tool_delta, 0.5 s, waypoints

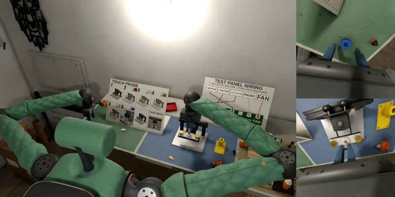R 196 937 961, 0 100 0, 92 0 -38, 11. L -435 1029 1170, 0 100 0, -10 0 -100, 58. Base. Camera 1078, -3 60 80, 100 5 0

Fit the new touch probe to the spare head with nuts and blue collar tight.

R500500512500500500496 L500500500500500500500 B500500500
